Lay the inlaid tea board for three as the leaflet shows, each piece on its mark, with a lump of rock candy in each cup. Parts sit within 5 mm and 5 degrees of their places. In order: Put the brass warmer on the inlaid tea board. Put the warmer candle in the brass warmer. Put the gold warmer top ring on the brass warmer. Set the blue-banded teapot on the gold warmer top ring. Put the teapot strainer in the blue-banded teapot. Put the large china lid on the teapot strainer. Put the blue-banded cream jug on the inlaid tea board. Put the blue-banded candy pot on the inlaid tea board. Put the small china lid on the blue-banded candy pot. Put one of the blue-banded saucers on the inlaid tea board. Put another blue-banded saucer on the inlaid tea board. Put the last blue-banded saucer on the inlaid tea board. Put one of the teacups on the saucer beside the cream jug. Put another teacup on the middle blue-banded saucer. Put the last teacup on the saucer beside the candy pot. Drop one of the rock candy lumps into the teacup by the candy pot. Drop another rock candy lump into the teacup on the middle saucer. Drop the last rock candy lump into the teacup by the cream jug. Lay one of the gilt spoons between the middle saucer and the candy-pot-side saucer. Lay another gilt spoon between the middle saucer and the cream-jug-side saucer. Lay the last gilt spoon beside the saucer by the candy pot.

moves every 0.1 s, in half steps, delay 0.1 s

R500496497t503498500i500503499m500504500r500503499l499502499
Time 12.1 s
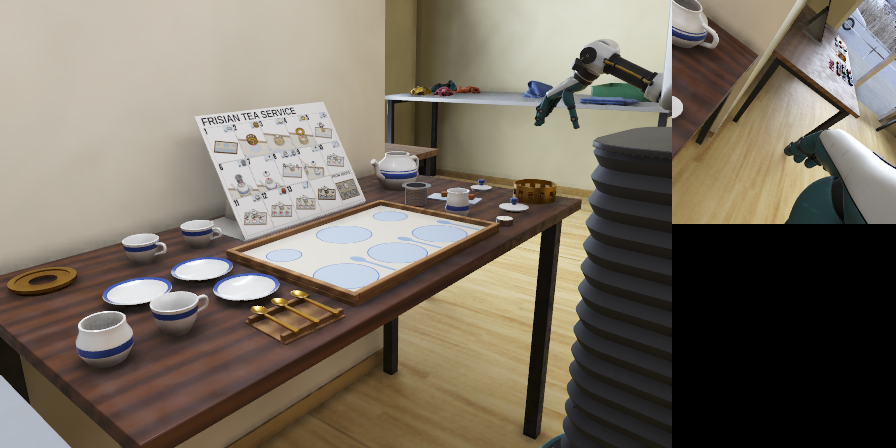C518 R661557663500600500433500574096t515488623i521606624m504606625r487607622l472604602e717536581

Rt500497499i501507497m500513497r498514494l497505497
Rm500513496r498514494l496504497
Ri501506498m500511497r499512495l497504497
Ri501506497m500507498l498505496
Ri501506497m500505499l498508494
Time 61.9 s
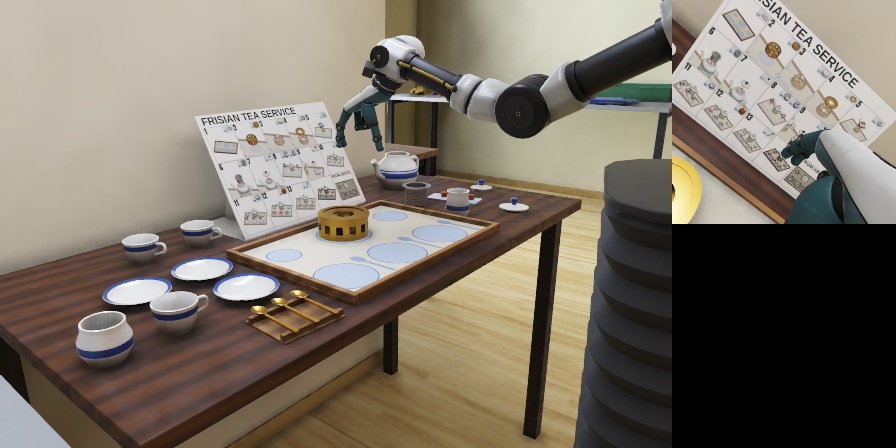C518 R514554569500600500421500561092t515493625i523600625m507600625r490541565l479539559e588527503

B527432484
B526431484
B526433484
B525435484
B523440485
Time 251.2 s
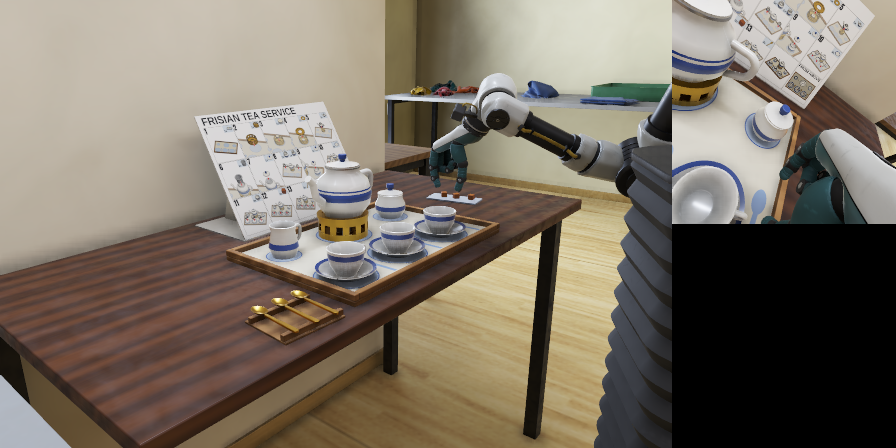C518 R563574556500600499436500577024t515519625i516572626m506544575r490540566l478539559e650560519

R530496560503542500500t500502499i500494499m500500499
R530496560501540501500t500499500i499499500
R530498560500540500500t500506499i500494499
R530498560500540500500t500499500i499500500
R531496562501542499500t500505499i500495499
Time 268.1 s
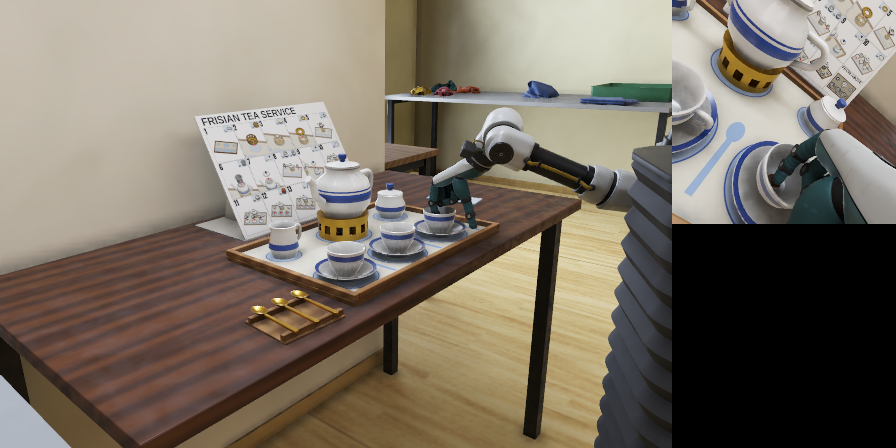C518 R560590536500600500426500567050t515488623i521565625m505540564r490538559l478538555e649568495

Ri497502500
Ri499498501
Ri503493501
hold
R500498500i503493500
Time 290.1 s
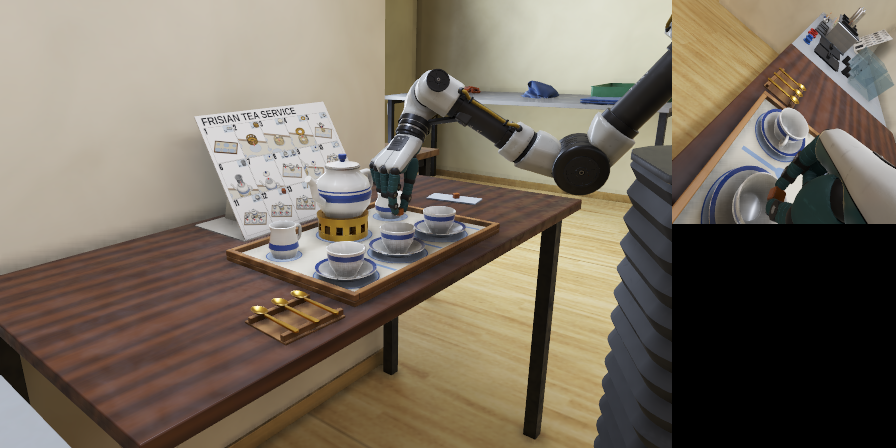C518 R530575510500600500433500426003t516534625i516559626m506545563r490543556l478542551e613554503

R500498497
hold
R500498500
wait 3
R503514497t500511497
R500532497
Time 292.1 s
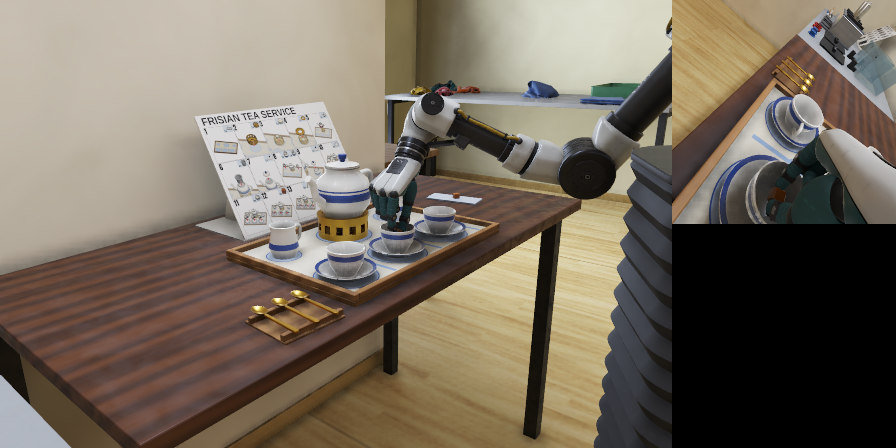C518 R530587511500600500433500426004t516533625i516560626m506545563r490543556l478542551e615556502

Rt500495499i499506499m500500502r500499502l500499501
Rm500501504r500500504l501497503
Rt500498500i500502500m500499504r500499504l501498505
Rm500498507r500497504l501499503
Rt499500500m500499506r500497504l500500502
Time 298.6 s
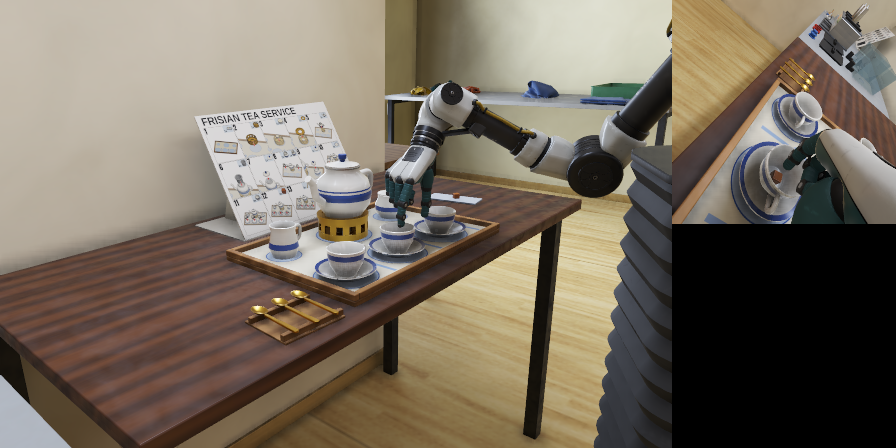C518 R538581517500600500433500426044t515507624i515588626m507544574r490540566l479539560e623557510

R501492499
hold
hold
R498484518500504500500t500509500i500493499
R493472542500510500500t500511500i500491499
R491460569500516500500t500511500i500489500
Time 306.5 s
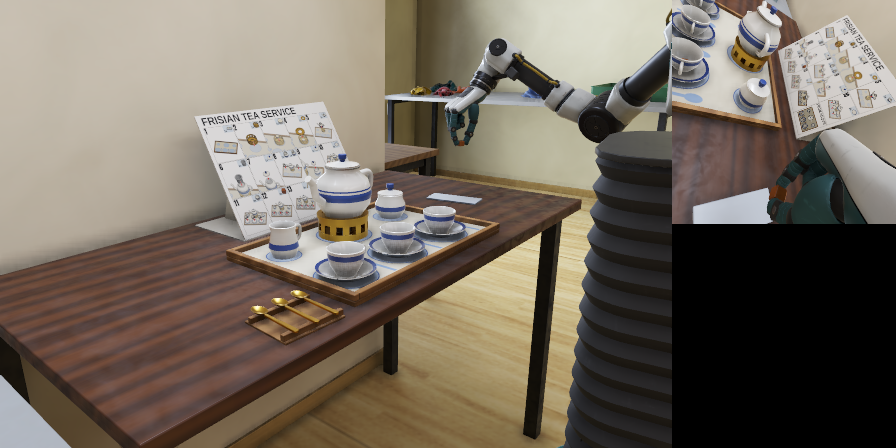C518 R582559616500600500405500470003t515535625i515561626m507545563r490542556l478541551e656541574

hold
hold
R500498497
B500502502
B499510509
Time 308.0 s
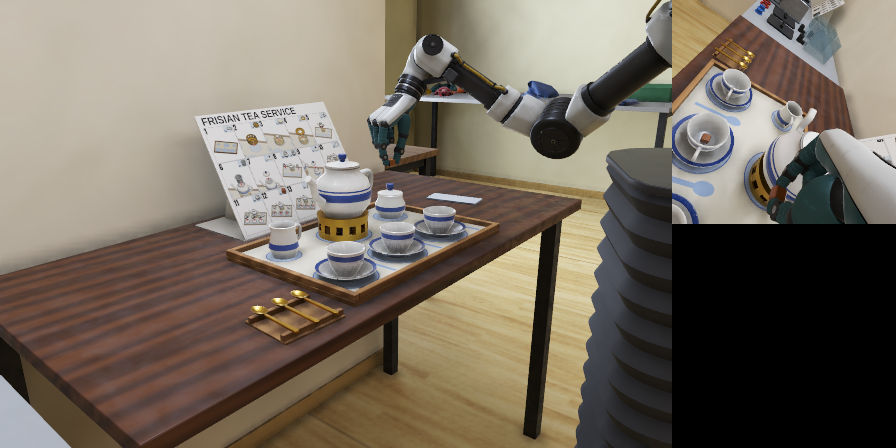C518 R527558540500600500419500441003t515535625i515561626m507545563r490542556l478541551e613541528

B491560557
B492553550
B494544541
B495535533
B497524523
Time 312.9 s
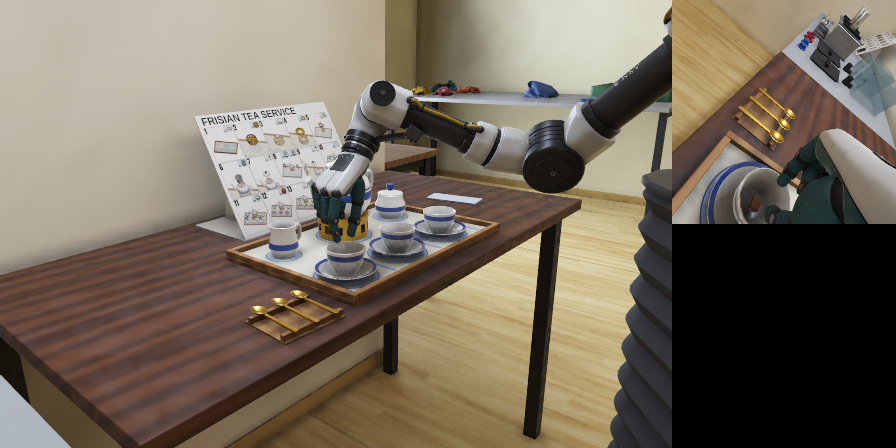C518 R504579482500600500434500425011t515528624i515565626m506543572r490540564l478540558e592546479

Rt500499500i500502500
Rt500491502i499512502
Rt500476502i499526501
Rt500469500i500534498m500500501
Rt500470497i501528496l500499501
Rt500480497
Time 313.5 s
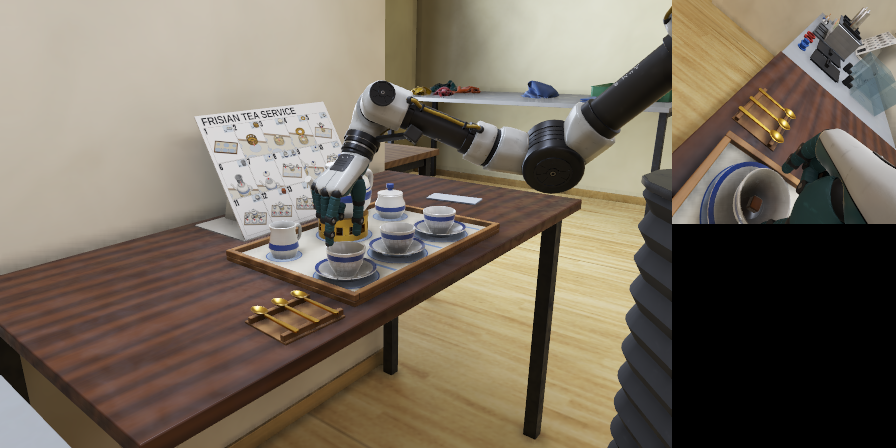C518 R504579482500600500434500425044t515507626i514590627m507543574r490540566l479540559e592546479

hold
hold
hold
R486498480500502500500t500506501i500494501
R471502458t500516501i500483499
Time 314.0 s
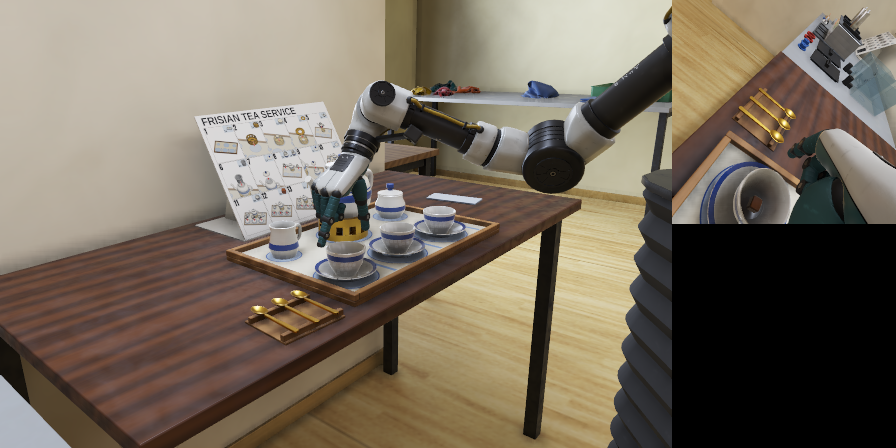C518 R503579482500600500434500425071t515488623i515605624m506543574r490540566l479539560e592546479

R453506434500504500500t500516498i500484497
R445508425501506501500t500513494i500486490
R440508419501506501500t500512486i500487484
R444508424501506501500t501510485i501489487
R452506432t501512489i501490493
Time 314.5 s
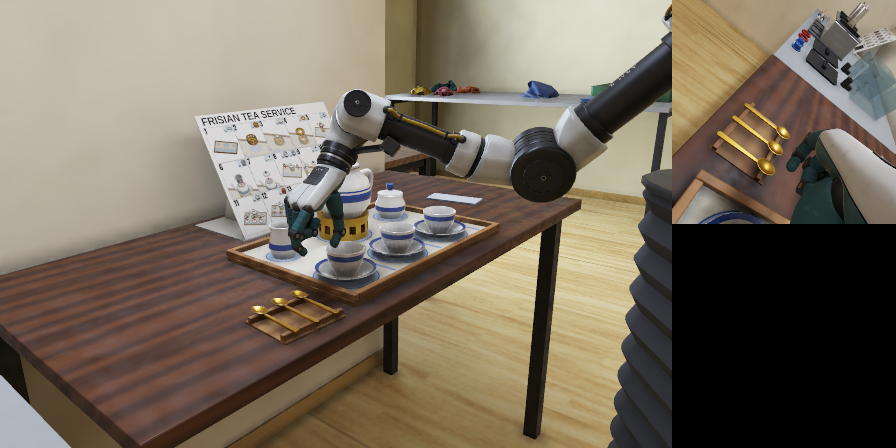C518 R491581467500600500431500428034t516512614i516578611m506543574r490540566l479539560e582546465

R460506444500504500500t501512495i501491499
R475500465t501510498i501495500
R490498484t500503499i500496500
R503496497501500501500
Ri500499500
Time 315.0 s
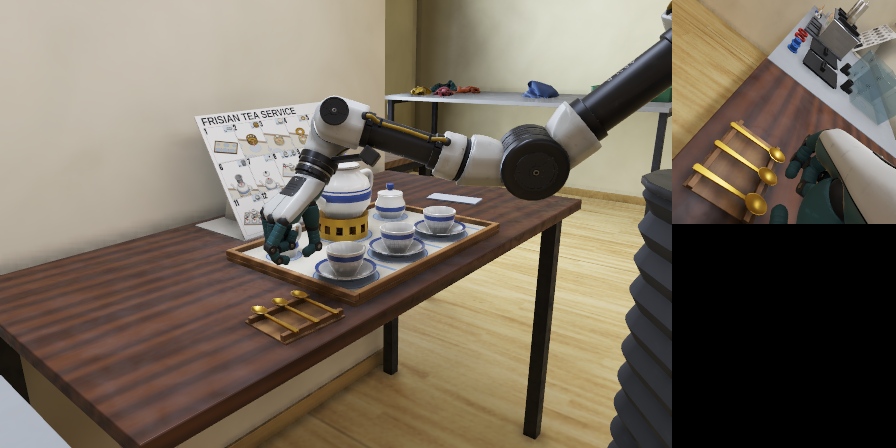C518 R484583457500600499429500429016t517524606i517569608m506543574r490540566l479539560e575543456

Rt500501500
Ri500497499m500500499l500500499
R501510499t501500500i500499499m500501500l501500500
R501532499t501503499i501496498m500500498r500500499l500500499
R501552499t501501500i500501500m500500501r500500501l500500501
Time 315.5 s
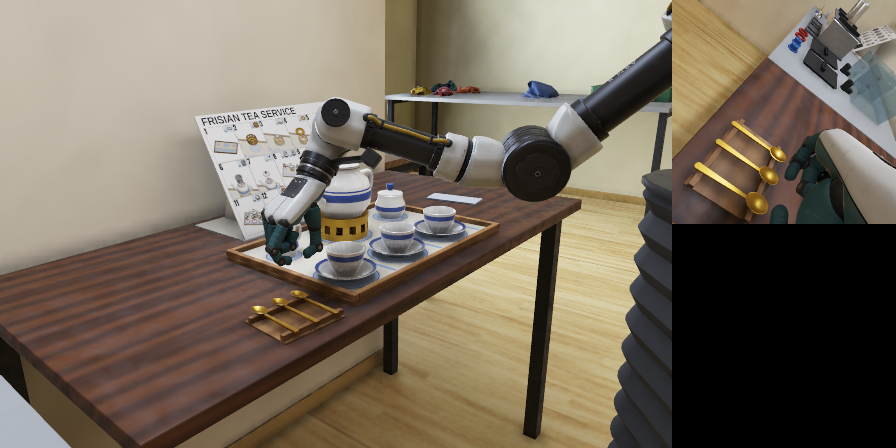C518 R484583458500600500429500429015t517525606i517566607m507543574r490540566l479539559e575544455

R501560499t500501500i500502501r500500501
R501554499
R501542499
R501528499r500500499l500500499
hold
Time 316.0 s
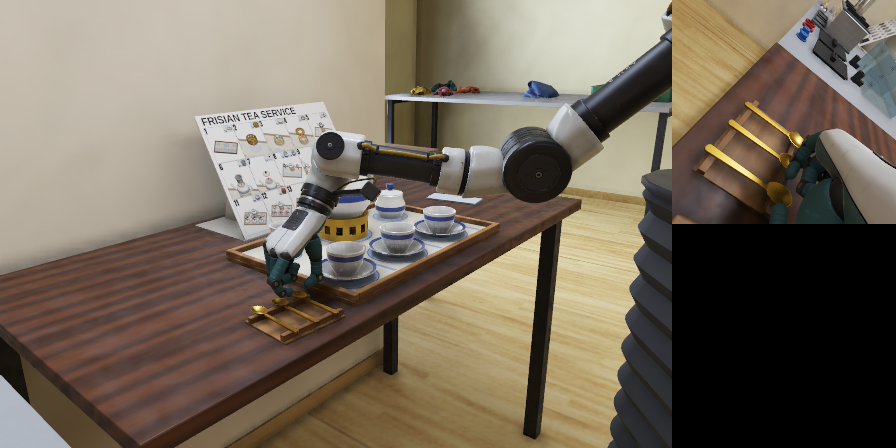C518 R484598458500600500429500429015t517526606i518568608m506543575r490540567l478539560e575544455

hold
hold
hold
Rt500505500i500495500
hold
Ri500495500
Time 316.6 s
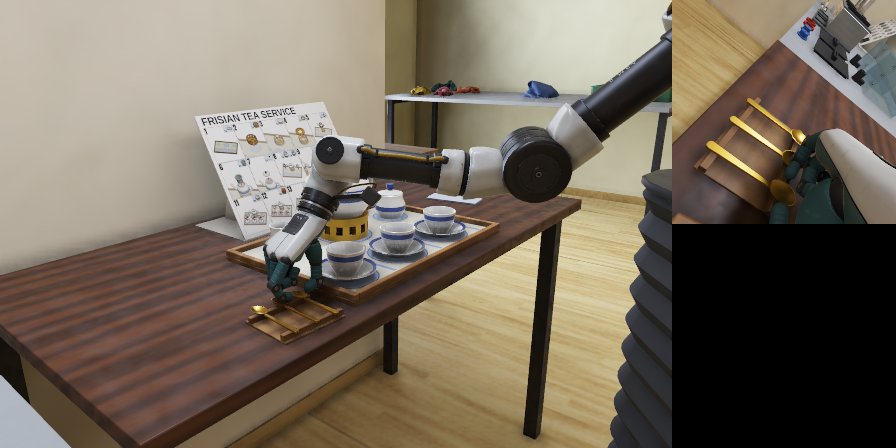C518 R484598458500600500429500429014t517526606i518568608m506543575r490540566l478539559e575544454

Ri500495500
Rt500499500i500498500
Ri500498499m500500499r500500499
Rt500500499m500500497r500500497l501501498
Rt500503499i500497499
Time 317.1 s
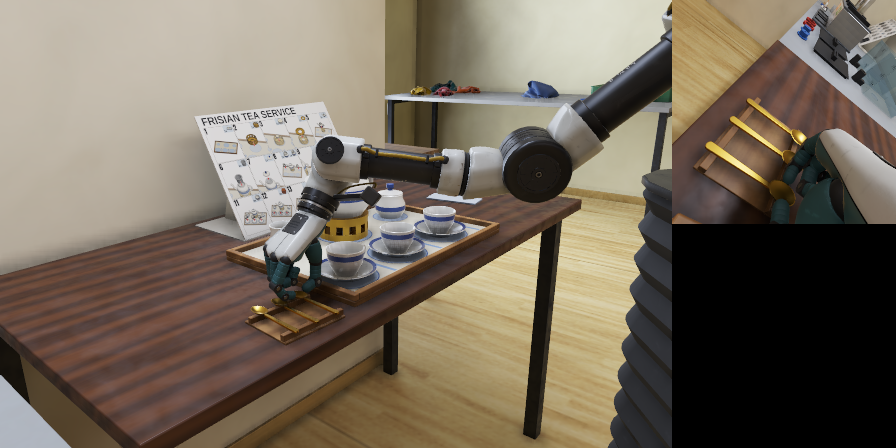C518 R484598458500600500429500429008t517530606i518562608m507543575r490540566l478539559e575544454

Rm500500497r500500497l501501497
Rm500500497r500500497
Rm500500497l500500498
Rm500500497r500501498l500500498
R503484497m500500497r500501498
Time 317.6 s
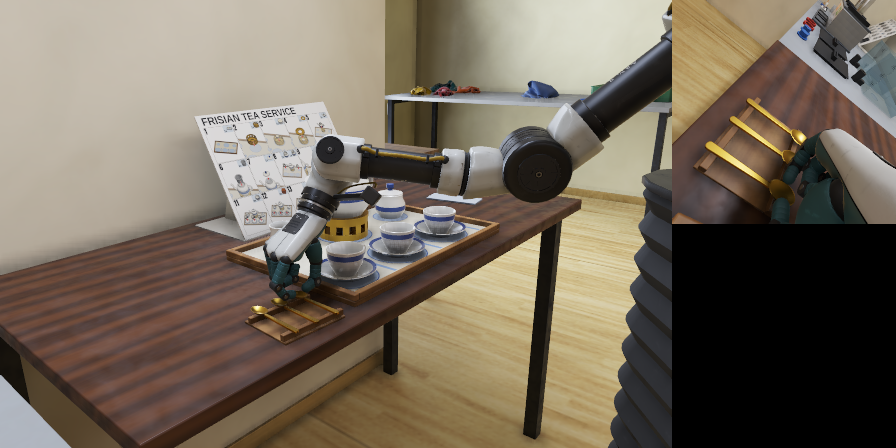C518 R484598458500600500429500429007t517531606i518562608m507543569r490540561l479540556e575544454

R504466499
R506440503
R510422510501500501500
R521420527503498503500
R536428546
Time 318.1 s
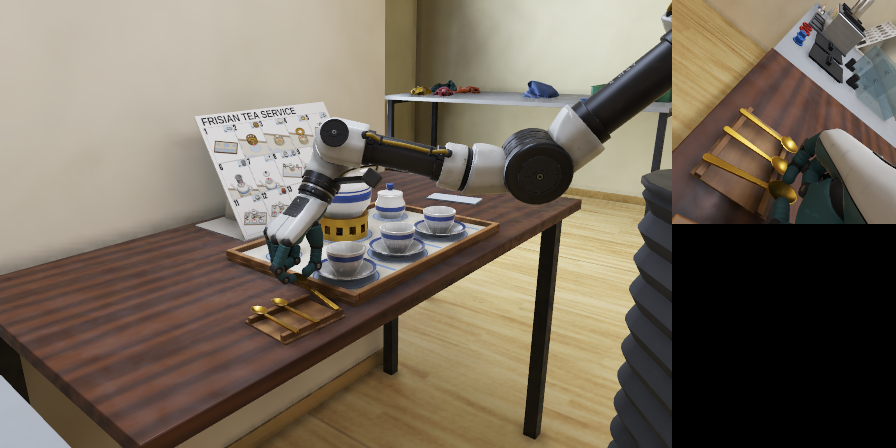C518 R485589459500600500429500429006t517531606i518562608m507543567r490541559l479540554e576545456

R551452568503498500500
R556474579503498500500
R560492583503498500500
R560496583503498503500
R562496582
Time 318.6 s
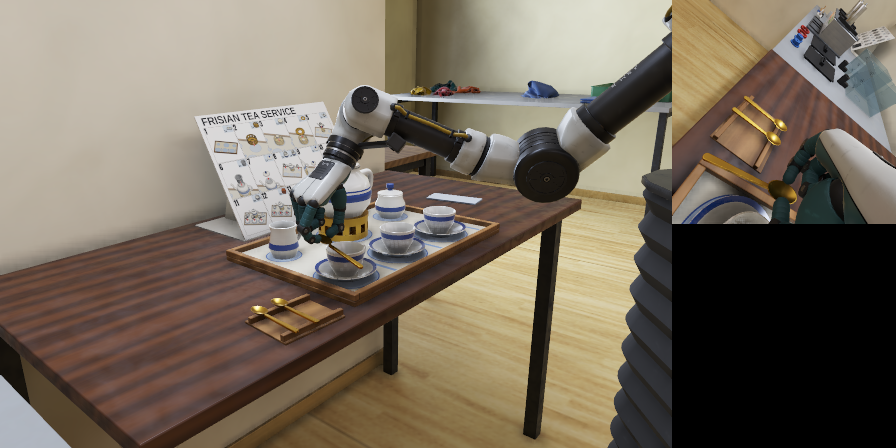C518 R496580475498600503430501428006t517531606i518562608m507543567r490541559l479540554e586547470

R560496583503498503500
R559496582
R560496583501498501500
R560496583503498503500
R560496583
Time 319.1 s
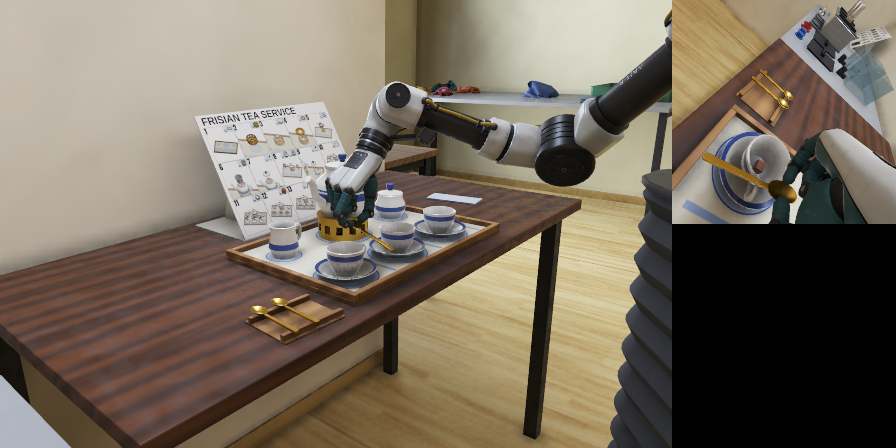C518 R508580493496600505431501427006t517531606i518562608m507543567r490541559l479540554e601544489

R562498582504498502500
R560498583
R560502583503498503500
R559504582503498503500i501496498m500501500r500501499l500501499
R556510576
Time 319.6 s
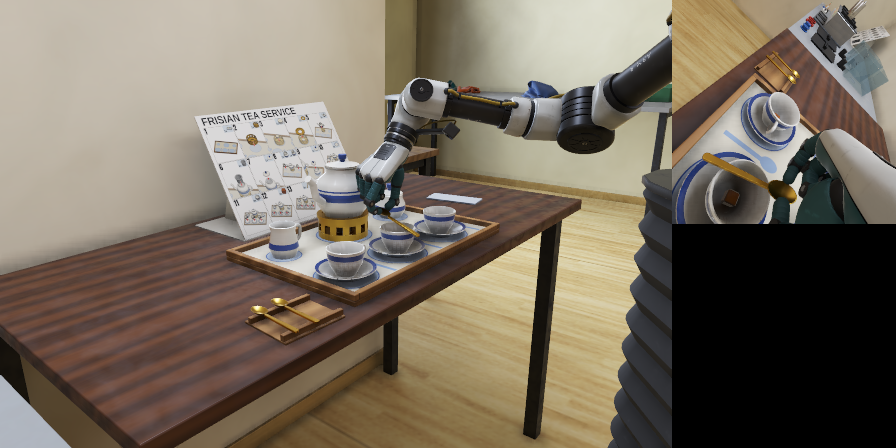C518 R524580516494600507432501426006t517531606i518562608m507543567r490541559l479540554e616533505

R551516568501498501500
R538526549501498501500
R529532533
R514524514
R507510504
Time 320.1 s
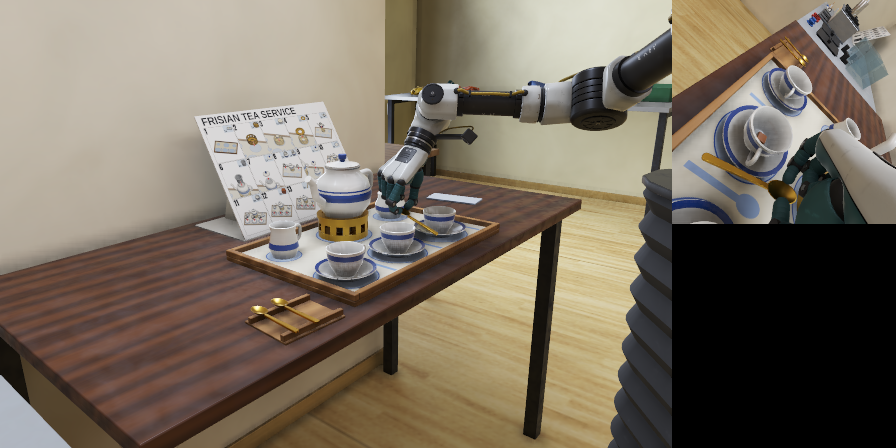C518 R534585531492599508434501425007t517531606i518562608m507544567r490542559l478541553e622526511

hold
R501496499503500500500
hold
hold
R504510499500504500500
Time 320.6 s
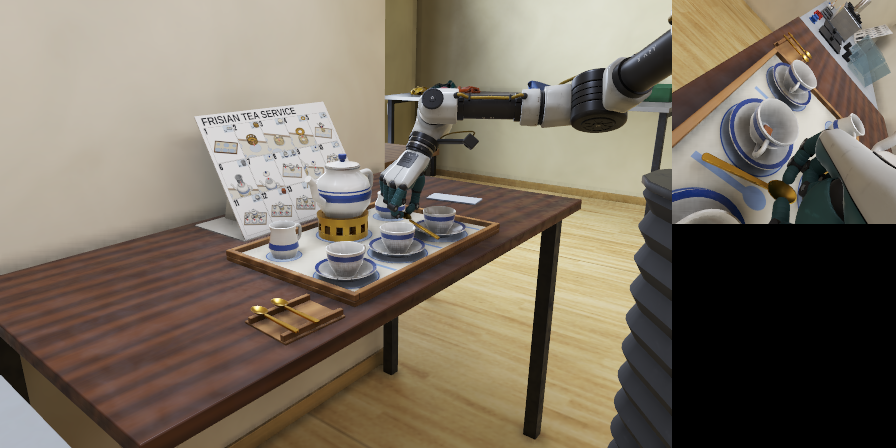C518 R535587532492599509434502425007t517531606i518562608m507544567r490542559l478541553e622527511

R506524500500510500500
R507534499
R504532499500506500500
R503526497
R501520499
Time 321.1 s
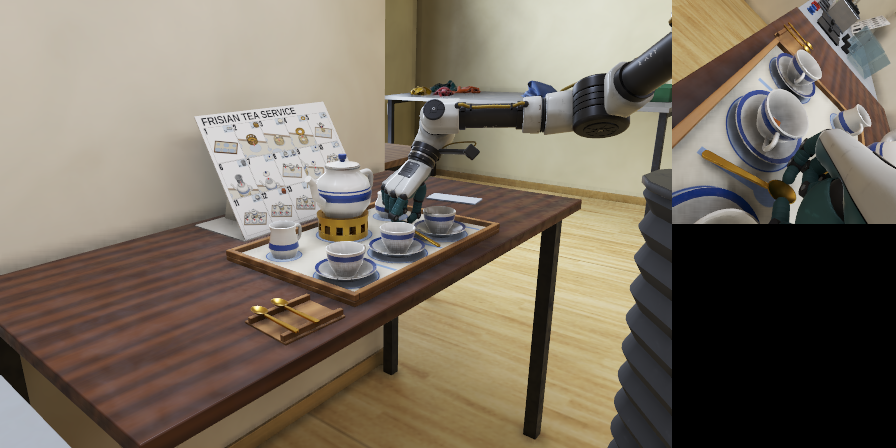C518 R536593532493599509430502429007t517531606i518562608m507544567r490542559l478541553e623529509

hold
hold
hold
hold
hold
Rt501500500i500498499
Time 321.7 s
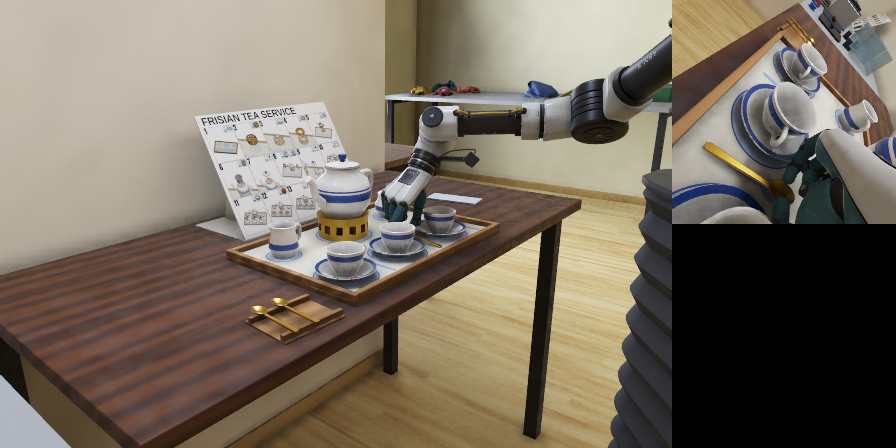C518 R536596532493599509430502429007t518531606i518562608m507544567r490542559l478541553e622531508

Rt499500500i500499500
Rt500498500i500502500
Rt500496500i500504500
Rt500497500
Rt500499500m500500503r500500502l500500502
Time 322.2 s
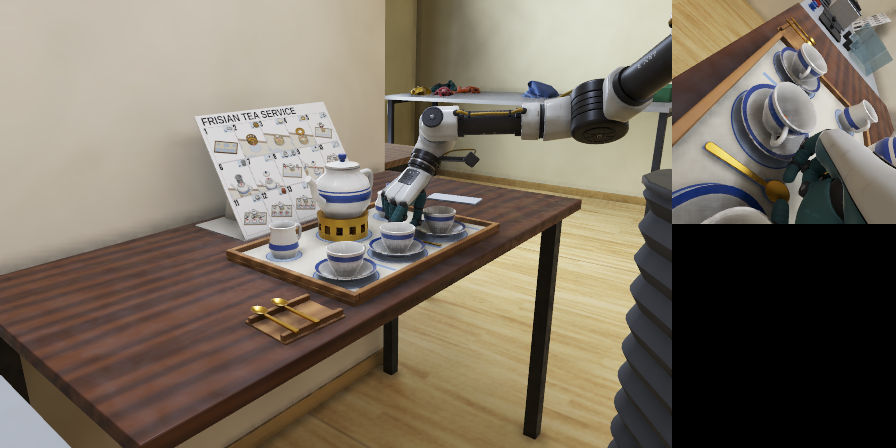C518 R536596532493599509430502429011t518528606i518564608m507544567r490542559l478541553e622531508

Rm500499505
Rm500500505l501498503
R501488499m500500504r500500502l501498503
R501472499m500500503
R501456499r500500502l500500502
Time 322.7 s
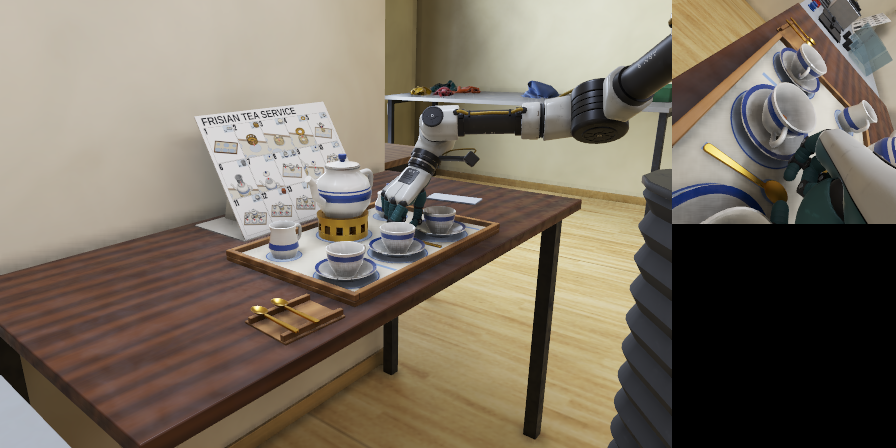C518 R536595532493599509430502429011t518528606i518566608m507544573r490542561l479539557e622531508

R501448499r499500502l500500502
R502458496
R502476496r500500502
hold
Rr500499501
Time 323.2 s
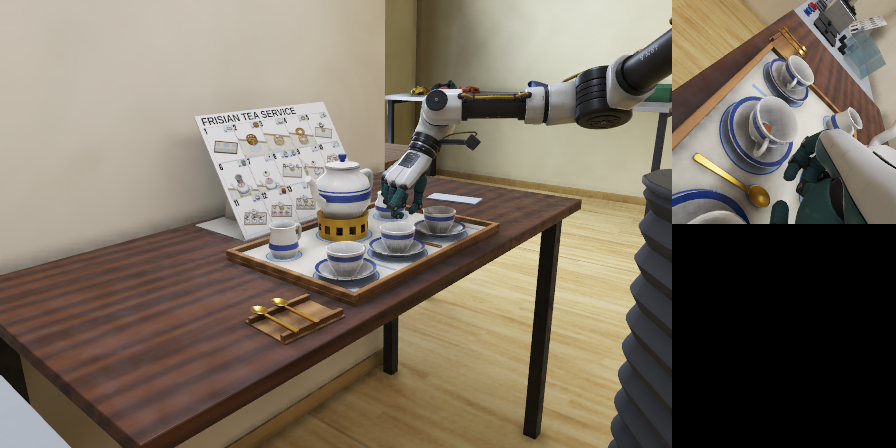C518 R536587532493599510430502429011t518528606i518566608m507544574r490542565l479539559e624525512

Rr500499501
R500492497t499498500i499502499
R497472491r500499501
R489450480t500498500
R470450454499500499500i500501500
R449466427496500498500
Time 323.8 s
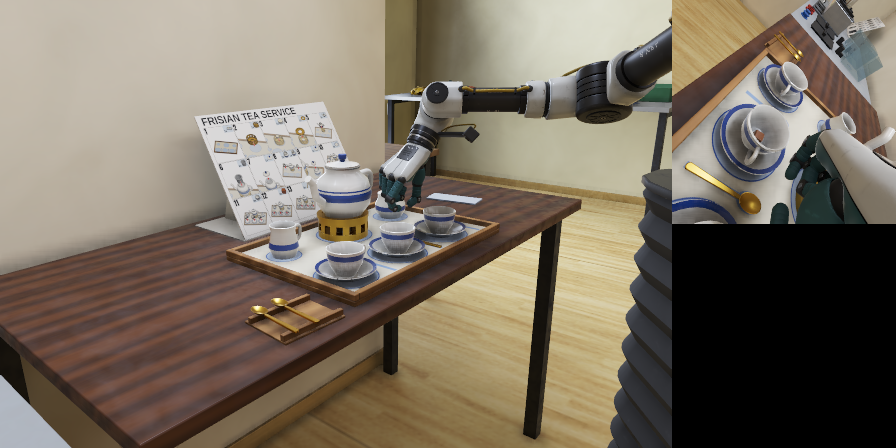C518 R534582530493599509430502429014t517526606i517568607m507544574r490540566l479539559e625523513

R434484405496500498500
R429490399497500497500
R427496398497500497500
R429496399497500497500
R429496399
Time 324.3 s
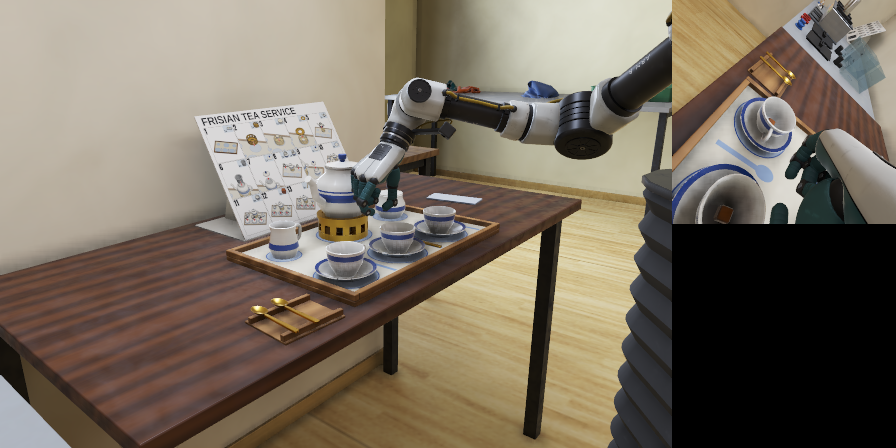C518 R518579508495600506430501429015t517526606i517568607m507544574r490540566l479539559e613536502

R430496398497500500500
R430496398496502498500
R430496398
R430494401497500497500
R432496399
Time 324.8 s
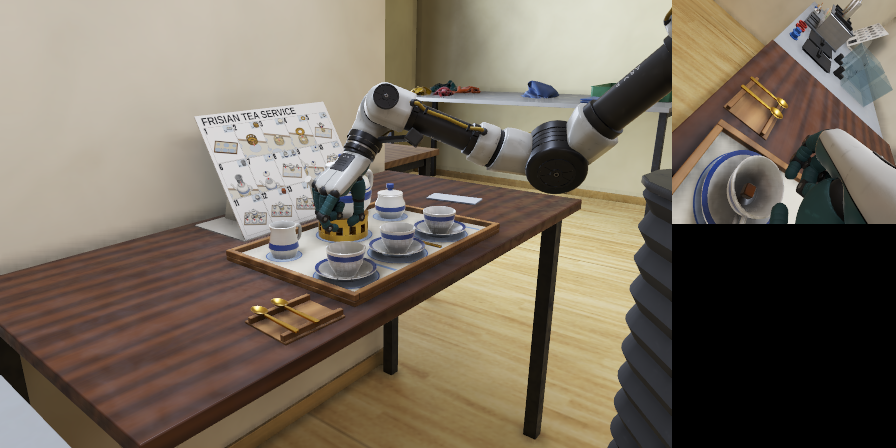C518 R501579484497600503429500429015t517526606i517568607m507544574r490540566l479539559e593546480

R430496401499500499500
R430498398499502499500
R434500405497502497500
R438504409
R449512427497500500500
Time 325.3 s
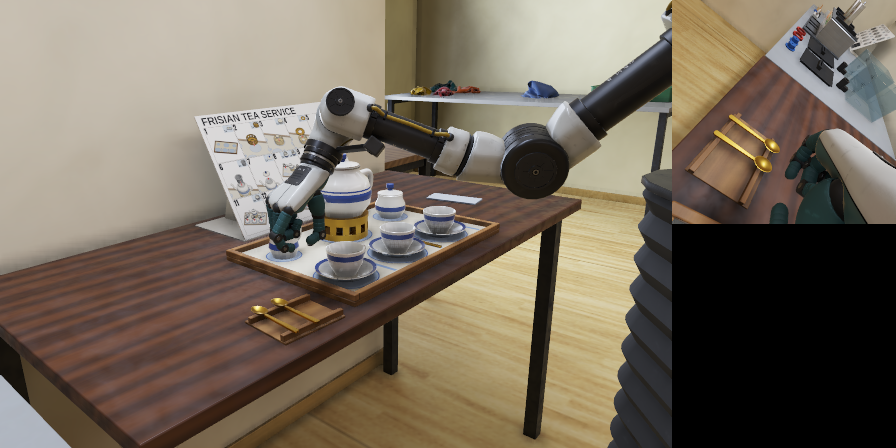C518 R486580462500600501429500430015t517526606i517568607m507544574r490540566l479539559e576543459

R460516441
R478512466
hold
hold
hold
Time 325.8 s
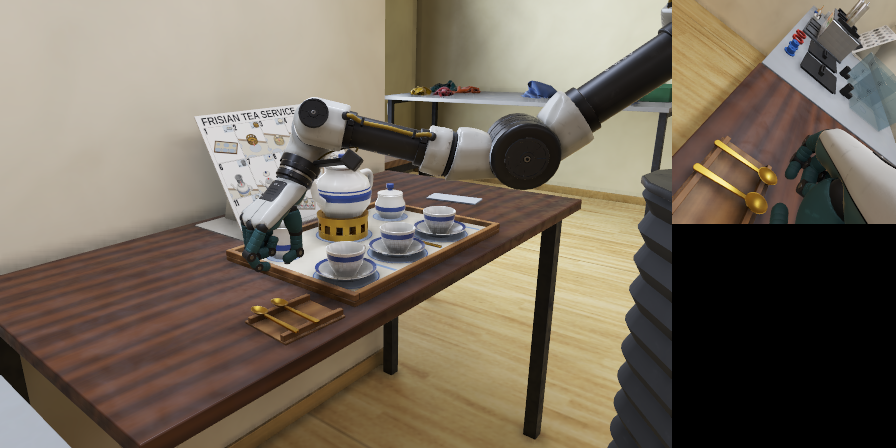C518 R477583450500600500429500429015t517526606i517568607m507544574r490540566l479539559e569538450

hold
R501520499
R501544499
R501560499500498500500
R501558499
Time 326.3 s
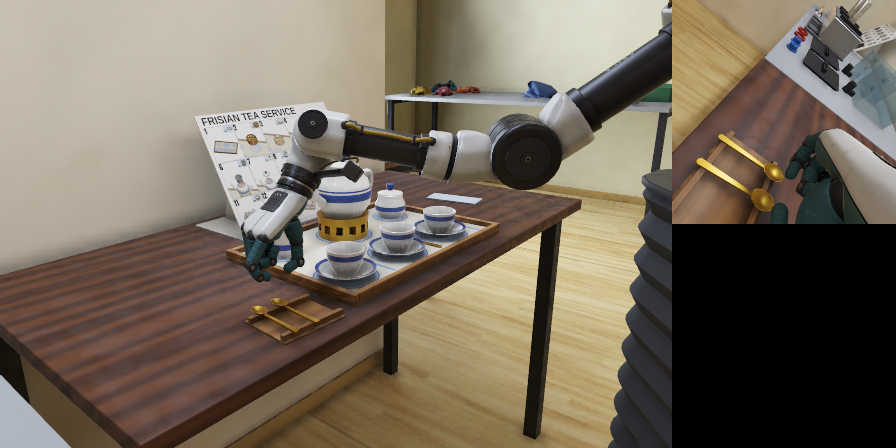C518 R477589451500600500429500430015t517526606i517568607m507544574r490540566l479539559e569538450

R501548499
R503536497
R501518499
R503506497
hold
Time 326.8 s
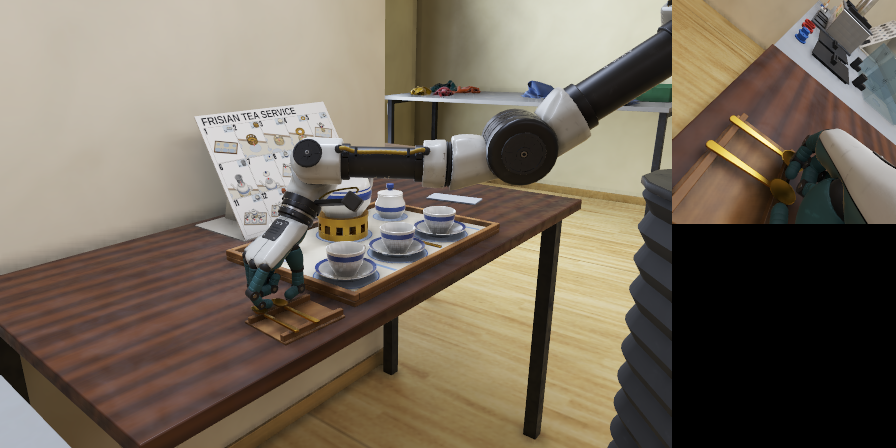C518 R477599451500600500430500429015t517526606i517568607m507544574r490540566l479539559e567536450

hold
hold
Rt500505500i500496500
hold
Ri500496500
Ri500496500
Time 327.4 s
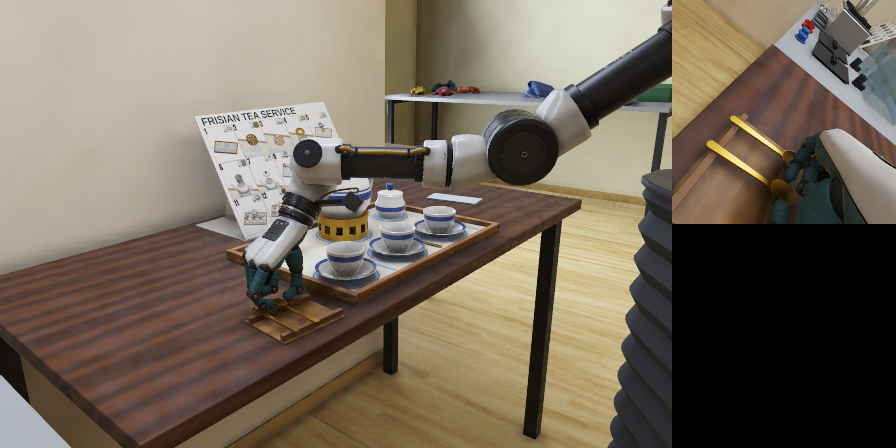C518 R477599451500600500430500429009t517530606i518565607m507544574r490540566l479539559e567536449

Rt500501500i500496500
Rt500497500i500499500
Rt500500499i500498499m500500498r500500498l500500499
Rm500500497r500500497l500500497
Rt500503499i500497499m500500497r500500497l501500497
